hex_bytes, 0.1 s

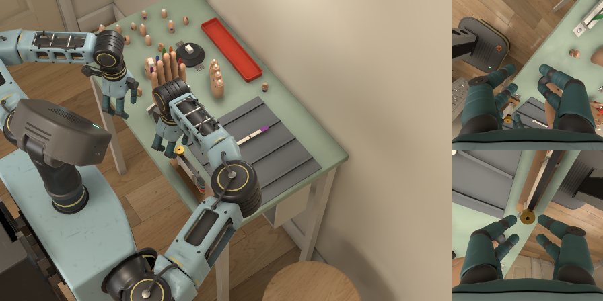R -143 1357 871, -7 100 4, -52 0 -85, 31, tips 19 -24 130, 19 23 131, -19 23 131, -19 -23 131. L -279 1331 976, 0 100 0, 32 0 95, 35, tips 19 25 131, 19 -26 131, -19 -26 131, -19 26 131. Base. Camera 2227, 0 85 53, 100 1 0

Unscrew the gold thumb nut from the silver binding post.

8077CE7FD8487FEAD1B8F800800800800800800800800800800800800800800800800800800AF6800800800800800800800800800800800800800800800
